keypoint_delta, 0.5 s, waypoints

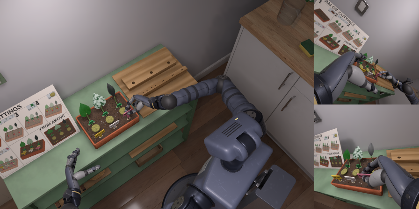R -117 1353 691, -68 61 -41, -53 -1 85, 0, tips 16 38 124, 24 51 125, 6 52 125, -10 42 56, -22 42 51. L -265 1226 404, 61 19 77, 79 -6 -61, 96, tips 15 12 123, 21 -106 124, 4 -106 125, -13 -107 122, -28 -104 102. Base. Camera 1480, 2 88 47, 100 -2 0

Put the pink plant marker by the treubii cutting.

R500511500503499495498499503t501510496i498494497m499495498r500500500l500500500 L500500500 B500500500
